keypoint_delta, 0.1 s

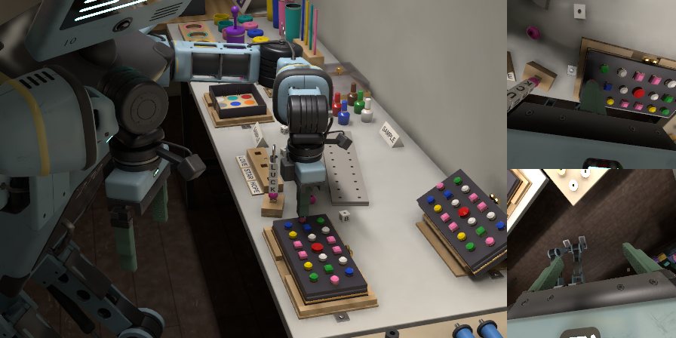R -152 567 804, 0 100 0, -24 0 -97, 110. L 96 756 1164, -1 100 0, 22 0 -98, 0. Base. Camera 827, 0 50 87, 100 0 0

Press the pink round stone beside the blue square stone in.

R499500500 L493476497506500471493500530
